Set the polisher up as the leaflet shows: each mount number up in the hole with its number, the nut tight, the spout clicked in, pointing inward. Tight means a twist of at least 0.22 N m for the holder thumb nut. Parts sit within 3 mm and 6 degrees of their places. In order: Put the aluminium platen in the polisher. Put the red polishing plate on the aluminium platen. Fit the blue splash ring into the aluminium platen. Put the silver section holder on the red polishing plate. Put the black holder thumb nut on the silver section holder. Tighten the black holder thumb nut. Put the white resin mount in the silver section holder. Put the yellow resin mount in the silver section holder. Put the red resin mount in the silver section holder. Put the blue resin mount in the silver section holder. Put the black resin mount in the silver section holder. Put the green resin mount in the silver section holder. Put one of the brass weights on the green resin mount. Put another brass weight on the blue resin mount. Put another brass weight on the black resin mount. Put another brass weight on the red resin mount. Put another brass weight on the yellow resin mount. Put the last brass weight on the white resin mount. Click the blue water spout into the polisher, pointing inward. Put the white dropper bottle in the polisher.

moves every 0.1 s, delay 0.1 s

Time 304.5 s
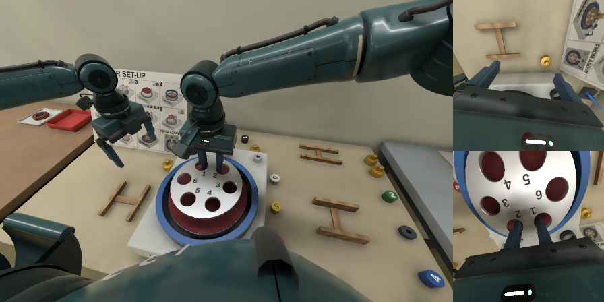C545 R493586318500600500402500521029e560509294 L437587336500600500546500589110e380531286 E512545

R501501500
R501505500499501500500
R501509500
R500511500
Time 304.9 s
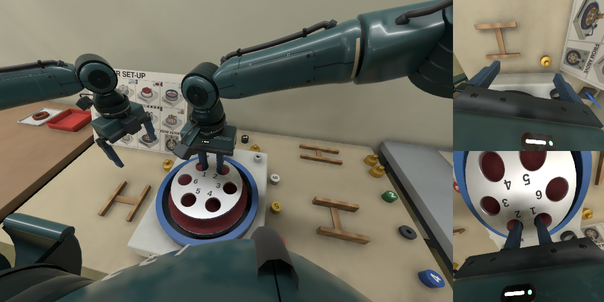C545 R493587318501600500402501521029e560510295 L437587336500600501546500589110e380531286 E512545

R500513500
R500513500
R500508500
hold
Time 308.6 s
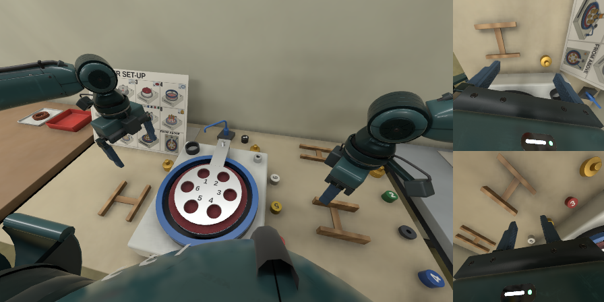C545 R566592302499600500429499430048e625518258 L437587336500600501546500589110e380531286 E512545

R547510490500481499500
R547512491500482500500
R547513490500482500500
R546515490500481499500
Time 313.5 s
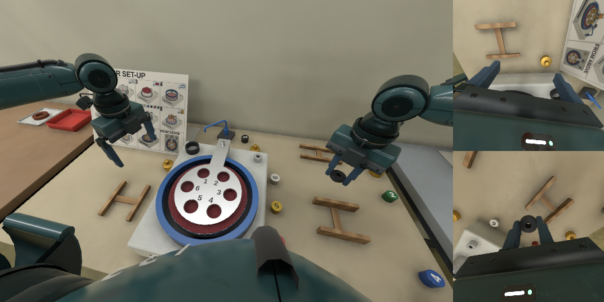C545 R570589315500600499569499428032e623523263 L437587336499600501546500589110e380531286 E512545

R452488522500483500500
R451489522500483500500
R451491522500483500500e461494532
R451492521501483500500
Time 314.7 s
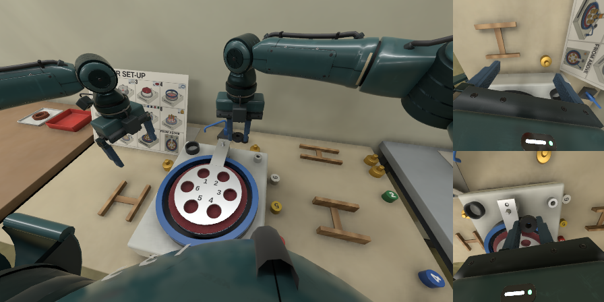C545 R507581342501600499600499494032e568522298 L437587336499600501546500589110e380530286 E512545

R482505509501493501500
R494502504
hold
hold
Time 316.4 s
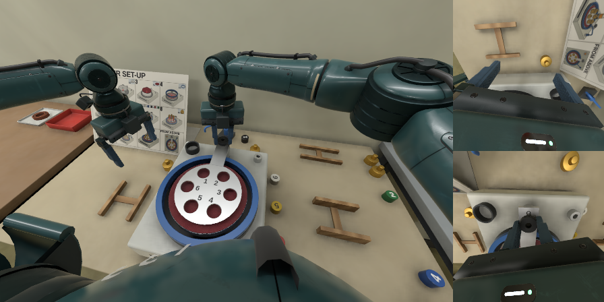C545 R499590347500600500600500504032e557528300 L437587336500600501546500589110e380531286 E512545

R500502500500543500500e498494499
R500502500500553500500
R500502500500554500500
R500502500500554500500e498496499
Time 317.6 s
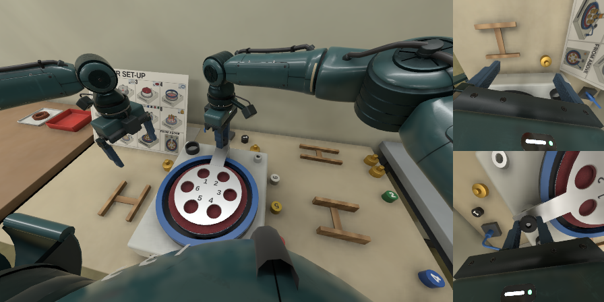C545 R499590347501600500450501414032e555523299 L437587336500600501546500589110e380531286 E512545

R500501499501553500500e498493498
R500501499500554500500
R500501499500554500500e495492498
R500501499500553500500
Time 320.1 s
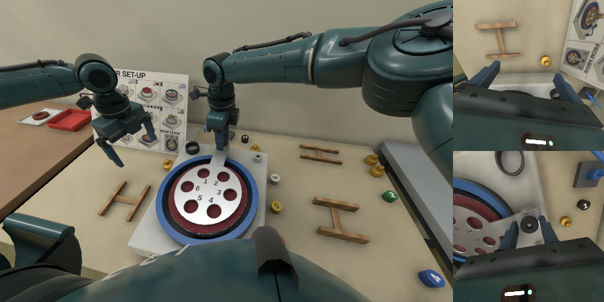C545 R499590346501600500528500596043e551516297 L437587336500600501546500589110e380530286 E512545

R500500500500458500500
R500500500500447500500
R500500500499445500500e505507502
R500500500499445500500
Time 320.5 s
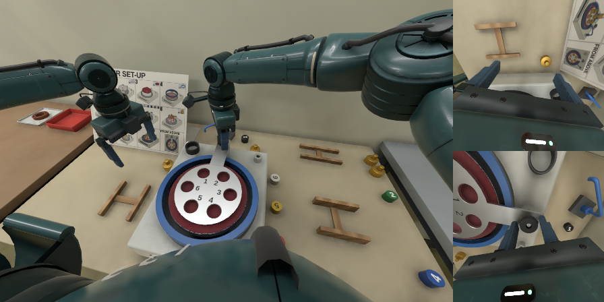C545 R499590346501600500468500595043e553518297 L437587336500600501546500589110e380530286 E512545

R500500500500445500500
R500501500500445500500e503506502
R500500500500445499500
R500500500500445499500
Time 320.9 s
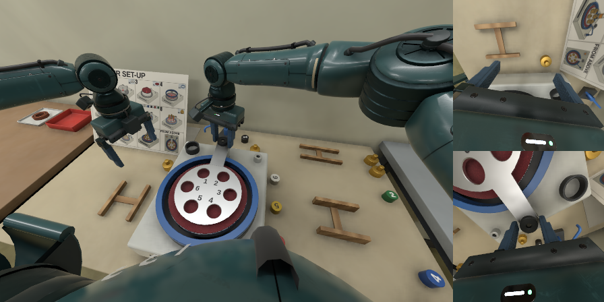C545 R499590346501600500410501543043e555521298 L437587336500600501546500589110e380530286 E512545

R500500500500445500500e503506502
R500501500499445500500
R500500500499445499500
R501500500500445499500e502504501
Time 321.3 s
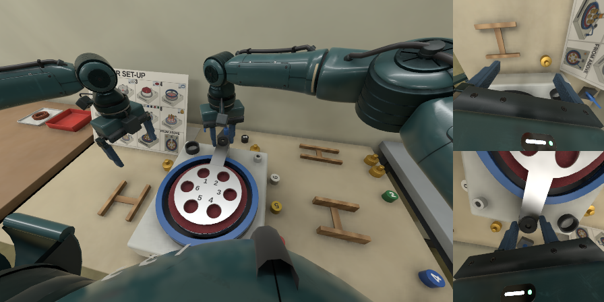C545 R499590346501600500407501464043e556523299 L437587336500600501546500589110e380530286 E512545

R500500500500445500500
R500500500500445500500
R500501500500445500500e501505502
R500500500500445499500
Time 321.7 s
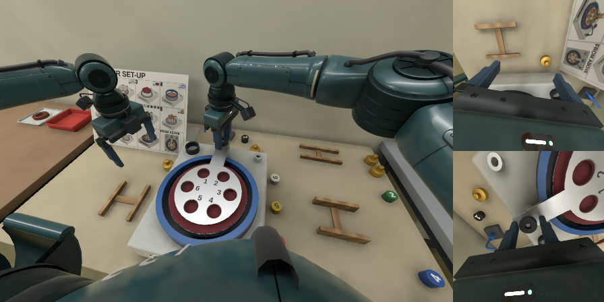C545 R499590346501600500460501408043e557526300 L437587336500600501546500589110e381530286 E512545

R500500500500445499500e500504501
R500500500499445500500
R500500500499445500500e501503500
R500500500500445500500
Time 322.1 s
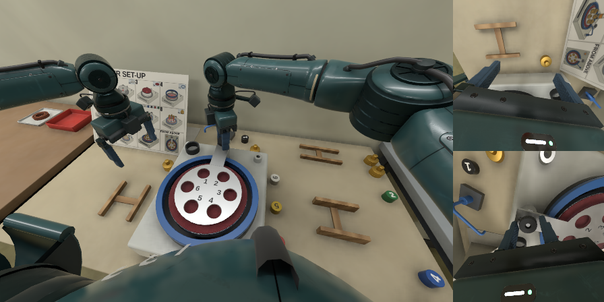C545 R499590346501600500539499408043e557528300 L437587336500600501546500589110e380531286 E512545

R500500500500445500500
R500500500500445499500e499503501
R500500500500445499500
R500500500500445500500e500501501
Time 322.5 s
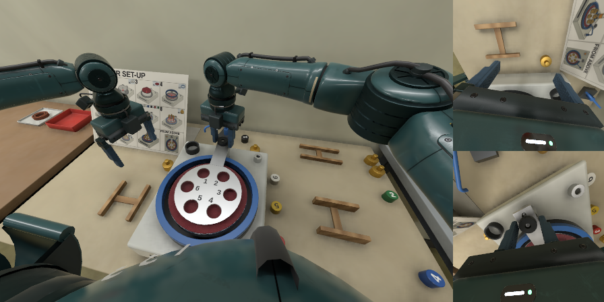C545 R499590346501600500593499464043e557530300 L437587336500600501546500589110e380531286 E512545

R500501500499448500500
R500500500500467500500
hold
R500500500500498500500
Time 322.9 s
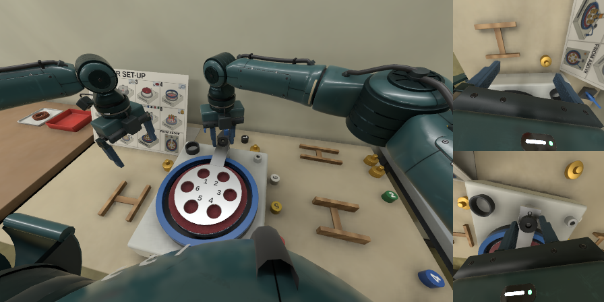C545 R499590346501600500597499522043e558531300 L437587336500600501546500589110e381531286 E512545

R500500500500500500460
R500500500500500500460
R500500500500500500460
R500500500500500500467
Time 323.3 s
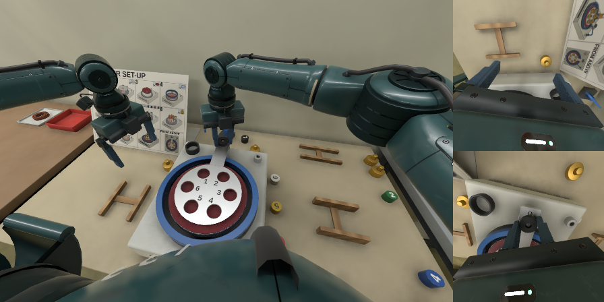C545 R499590346501600500597499523033e558531300 L437587336500600501546500589110e380531286 E512545

R500500500500504500500
R500500500500523500500
R500500500500544500500e499496499
R500500500500554500500
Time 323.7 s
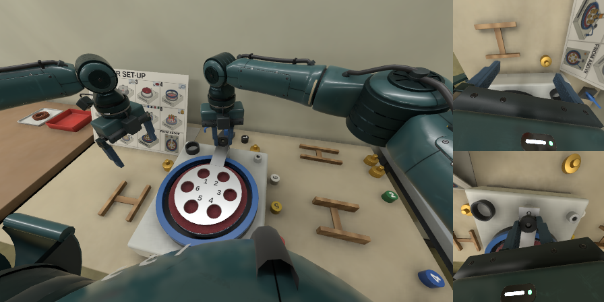C545 R499590346501600500600499501032e558531300 L437587336500600501546500589110e380531286 E512545

R500500500501555500500
R501500500501556500500e501495499
R501500500501557501500
R501500500501557501500e501493499
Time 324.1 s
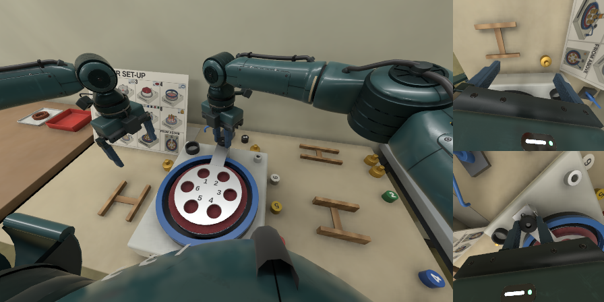C545 R499590346501600500570499428032e557529300 L437587336500600501546500589110e381531286 E512545

R501500500501556501500
R501500500500556500500
R501500500500556500500e499496499
R501499499501556500500
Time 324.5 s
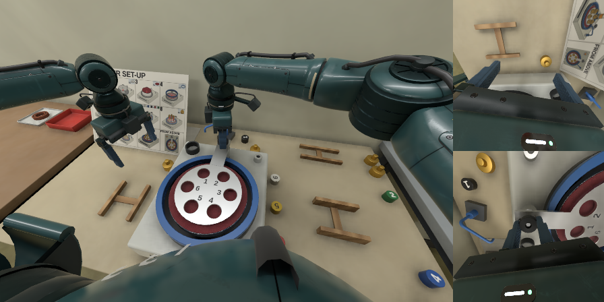C545 R499590346501600500495500400032e556528300 L437587336500600500546500589110e381531286 E512545

R501499499501556500500e500493499
R501499499501556500500
R501499499501556500500e499492498
R501499499501556500500
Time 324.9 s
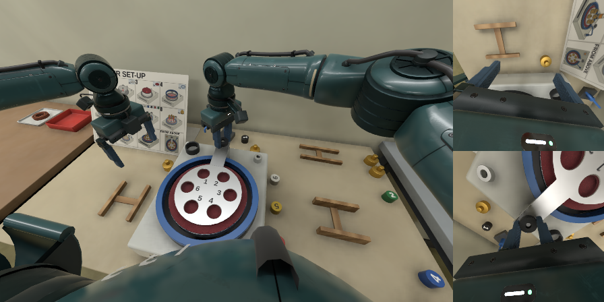C545 R499591347501600500424501435032e556526299 L437587336500600500546500589110e381530286 E512545

R501499498501556500500
R501499498500556500500e499492498
R500499498500556500500
R500499498500556500500
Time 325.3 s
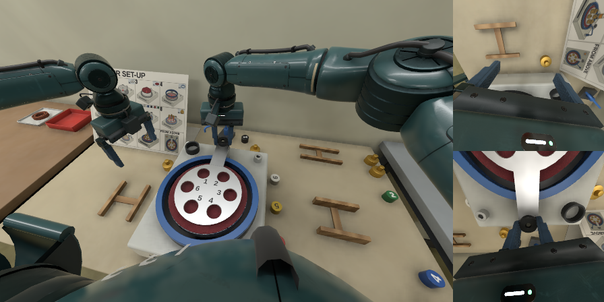C545 R499591347501600500401501511032e555523299 L437587336500600500546500589110e381531285 E512545

R500499498500556500500e496492498
R500499498500556500500
R499499498501556500500e496491497
R499499499501556500500
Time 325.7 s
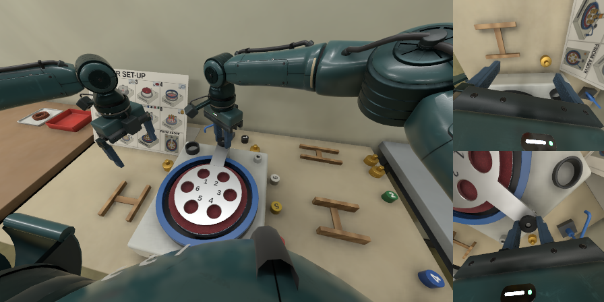C545 R499591347501600500440501580032e554520298 L437587336500600500546500589110e381531286 E512545

R499499499501556501500e495490497
R499499499501556501500
R499499499501552501500
R499499499501534501500
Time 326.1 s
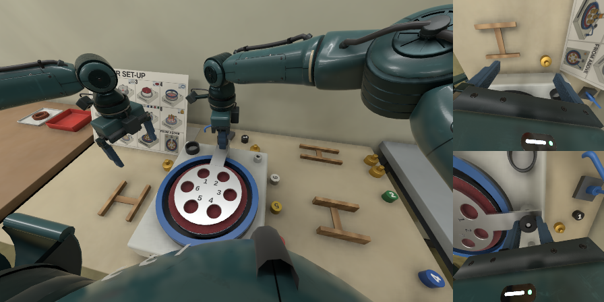C545 R499591346501600499517500599032e552517297 L437587336500600500546500589110e380531286 E512545

hold
hold
hold
R499499500501500500511
hold
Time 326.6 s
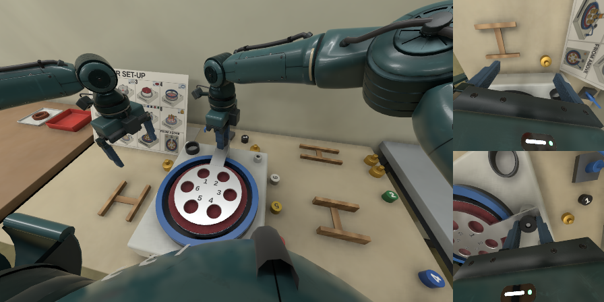C545 R499591346501600499537500593032e552516297 L437587336500600500546500589110e380531286 E512545

hold
hold
R500500500500487500500
R500500500500466500500e502502501
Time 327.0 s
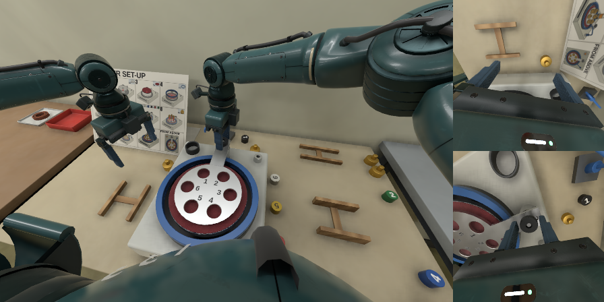C545 R499590346501600500537499593043e551516297 L437587336500600501546500589110e380531286 E512545

R500500500500450500500
R500500500500445499500
R500500500499444499500e503507502
R500500500499444499500
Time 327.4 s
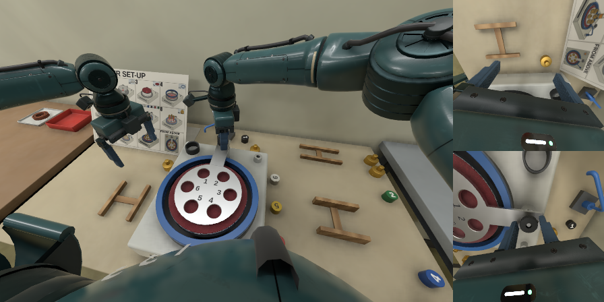C545 R499590346501600500476500597043e553518297 L437587336500600501546500589110e380531286 E512545

R500500500499444500500
R501500500500444500500e505506502
R500500500500444500500
R500500500500444500500
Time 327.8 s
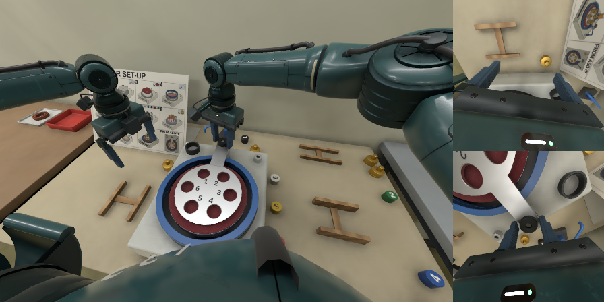C545 R499590346501600500413501549043e555521298 L437587336500600500546500589110e380531286 E512545

R500500500499444499500e501506501
R500500500499444499500
R500500500500444499500
R500500500500445500500e503504501
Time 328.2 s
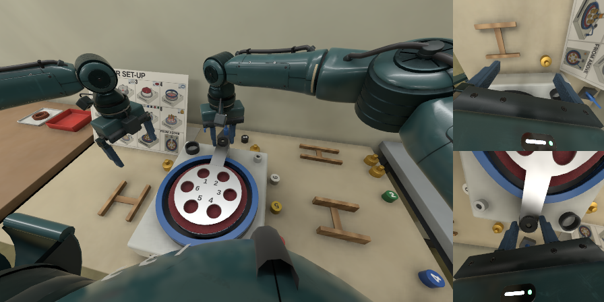C545 R499590346501600500405501469043e555524299 L437587336500600500546500589110e380531286 E512545

R500501500499444500500
R500500500499444500500
R500500500500444500500e502504501
R500500500500444500500
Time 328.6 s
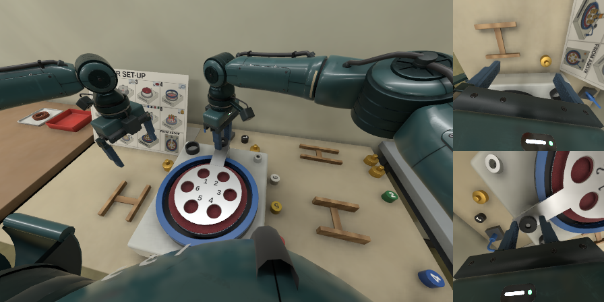C545 R499590346501600500457500410043e557527300 L437587336500600501546500589110e381531286 E512545

R500500500500444499500
R500501500500444499500e501503500
R500500500500444500500
R500500500499444500500
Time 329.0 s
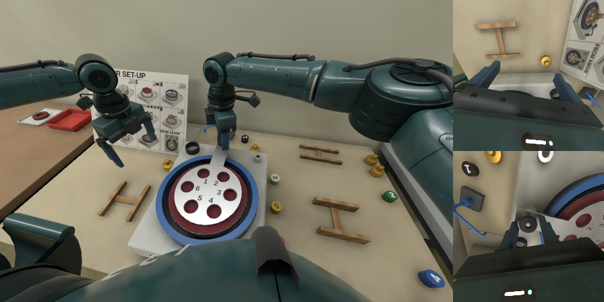C545 R499590346501600500536500407043e557528300 L437587336500600500546500589110e380531286 E512545

R500500500499444500500e500502500
R500500500500444500500
R500499500500444500500
R500500500500444499500
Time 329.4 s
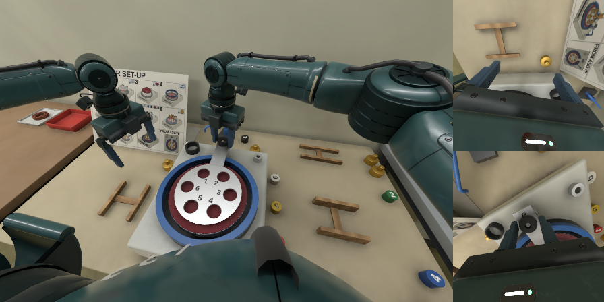C545 R499590346501600500593499463043e557529300 L437587336500600500546500589110e381531286 E512545

R500500500500456500500e501501500
R500501500500478500500
R500500500
hold
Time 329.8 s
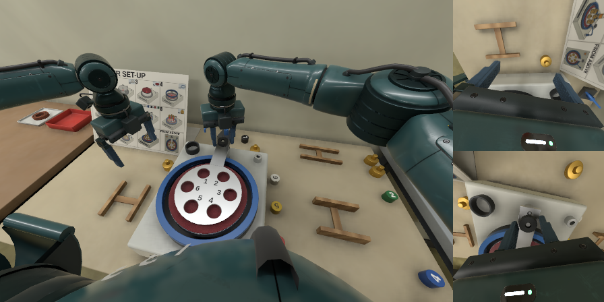C545 R499590346501600500598499522043e558531300 L437587336500600501546500589110e380531286 E512545

R500500500500501500460
R500500500500500500460
R500500500500500500460
R500500500500500500466
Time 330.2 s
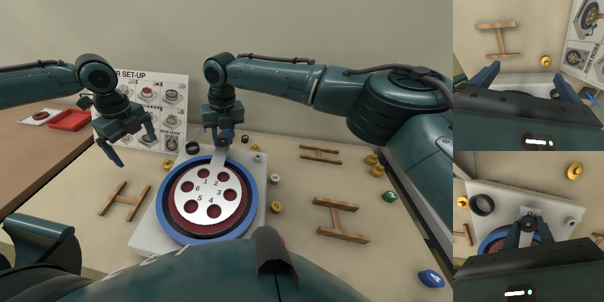C545 R499590346501600500597499522033e557531300 L437587336500600501546500589110e380531286 E512545

hold
hold
R500500500500512500500
R500500500500534500500
R500500500500550500500e499496499
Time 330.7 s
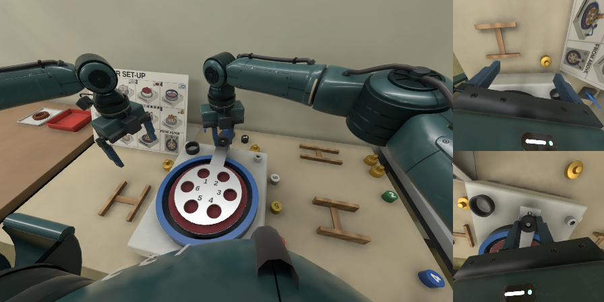C545 R499590346501600500599499516032e557531300 L437587336500600501546500589110e380531286 E512545

R500500500501556500500
R500500500501556500500
R501500500501556501500e501496500
R501500500500556501500
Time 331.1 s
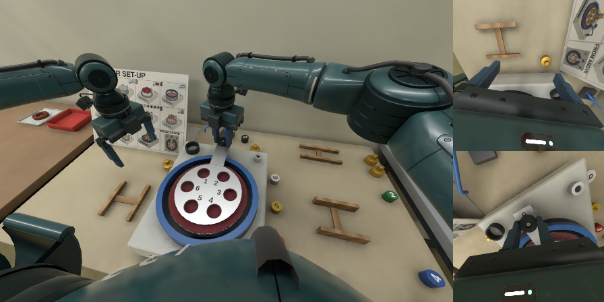C545 R499590346501600500582499443032e557529300 L437587336500600500546500589110e381531286 E512545

R501500500500556501500e500493499
R501500500500556500500
R501500500501557500500
R501500499501556500500
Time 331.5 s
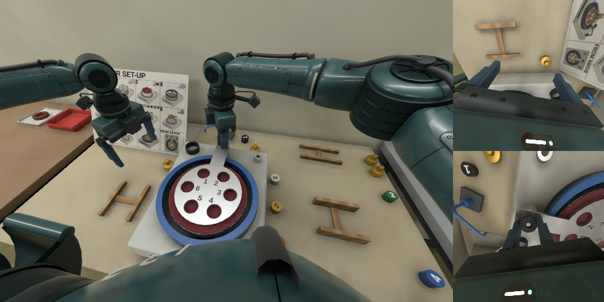C545 R499590346501600500515500401032e557527300 L437587336500600501546500589110e381530286 E512545

R501500499500556500500e499495499
R501500499500556500500
R501499499500556500500e498493499
R501499499500556500500
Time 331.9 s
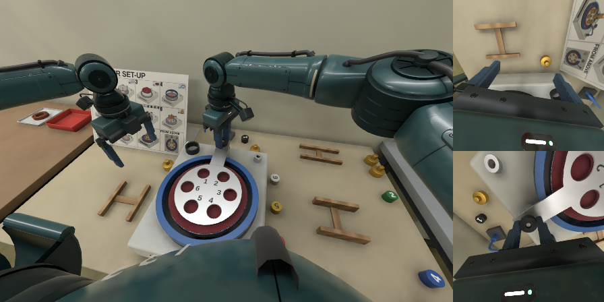C545 R499590347501600500438501422032e556526299 L437587336500600500546500589110e381531286 E512545

R501499499501556500500e498493499
R500499499501556500500
R500499499500556500500e498492497
R500499499500556500500
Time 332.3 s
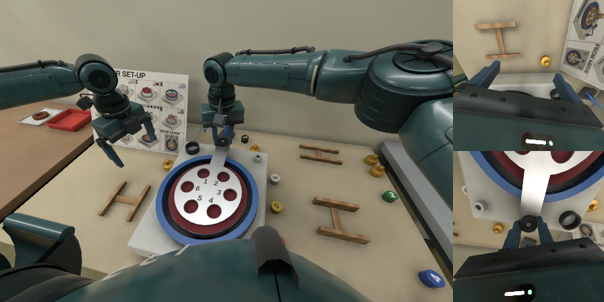C545 R499590347501600500400501492032e555524299 L437587336500600500546500589110e381531286 E512545

R500499499500556500500
R500499499500556500500e497492497
R500499499501556500500
R500499499501556500500
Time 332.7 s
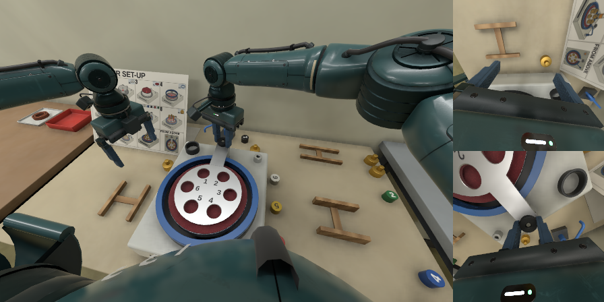C545 R499590347501600500426501567032e554521298 L437587336500600500546500589110e380531286 E512545

R499499499501556501500e496490497
R499499499501556501500
R499499499501556501500
R499499499501544500500
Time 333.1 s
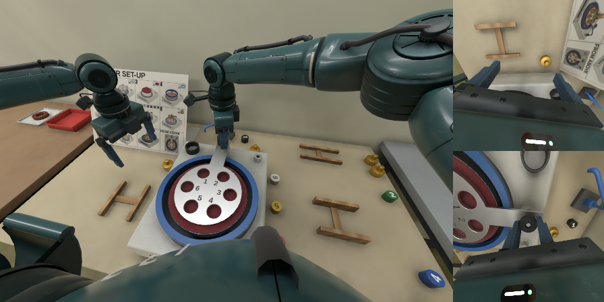C545 R499590346501600500498500600032e552518297 L437587336500600500546500589110e381530286 E512545

R499499499501522500500
R499499499501506500500
hold
hold
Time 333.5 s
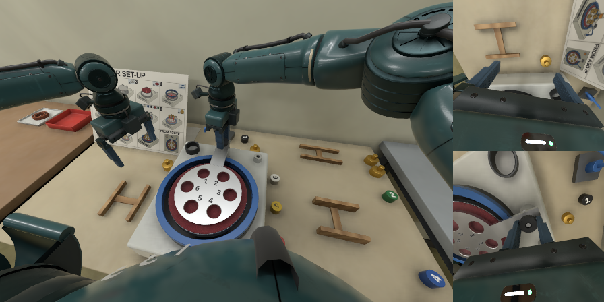C545 R499590346501600499538500593032e551517297 L437587336500600500546500589110e380530286 E512545

R499499500501499500511
hold
hold
hold
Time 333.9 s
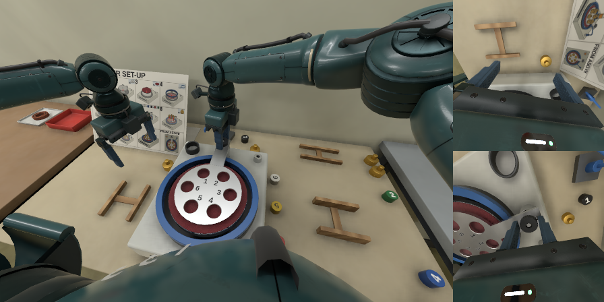C545 R499590346501600500537500593043e551517297 L437587336500600501546500589110e380530286 E512545

R501500500500488500500e501499500
R501500500500466500500
R500500500500450500500e504505502
R500500500499444500500
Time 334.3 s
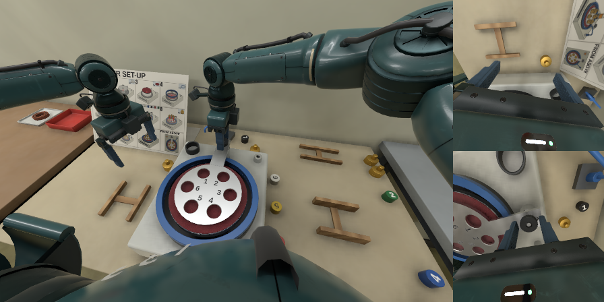C545 R499590346501600500516499599043e552517297 L437587336500600501546500589110e381531286 E512545

R500500500499444500500
R500500500500444500500e504505502
R500500500500444499500
R500499500500444499500
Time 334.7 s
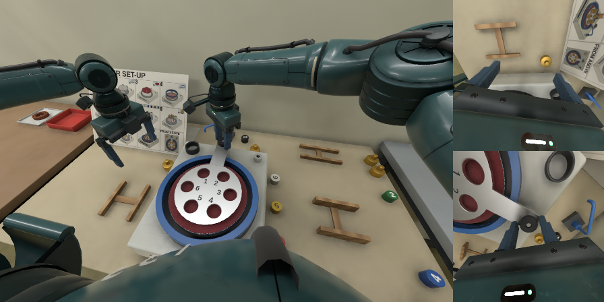C545 R499590346501600500439500579043e554520298 L437587336500600501546500589110e380530286 E512545

R500500500499444500500e503507502
R500501500499444500500
R500500500500444500500
R500500500500444500500e503505501
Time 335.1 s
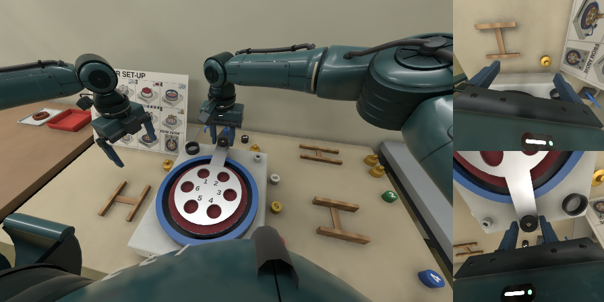C545 R499590346501600500401501510043e555523299 L437587336500600501546500589110e380531286 E512545

R500500500500444499500
R500500500500444499500
R500500500499444499500e500506501
R501500500499444500500
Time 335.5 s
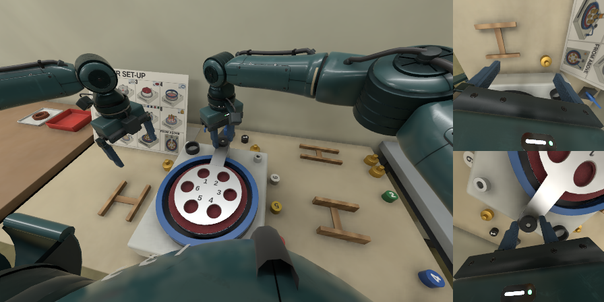C545 R499590346501600500425501434043e556526299 L437587336500600500546500589110e381531286 E512545

R500500500500444500500e501502501
R500501500500444500500
R500500500500444500500
R500500500500444500500e501503501
